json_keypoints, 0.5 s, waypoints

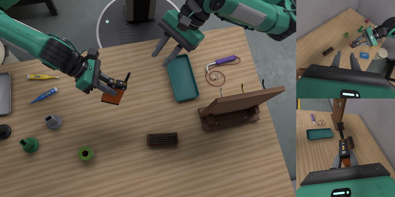R 586 -196 228, 39 69 -62, 90 -15 40, 25. L 561 -49 377, 42 -55 -72, -79 -61 0, 30. Camera 863 -166 1128, -25 8 -97, 14 99 5
{"right": {"points": [540.2, -278.4, 302.4, 566.3, -192.7, 219.5, 606.6, -199.3, 237.4]}, "left": {"points": [509.5, 16.6, 463.7, 540.7, -64.7, 377.5, 580.3, -34.2, 377.5]}}

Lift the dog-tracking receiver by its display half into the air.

{"right": {"points": [526.3, -270.8, 329.2, 587.7, -201.8, 252.0, 604.0, -207.2, 262.7]}, "left": {"points": [519.7, -57.6, 452.0, 545.2, -130.7, 357.0, 584.5, -99.8, 356.9]}}
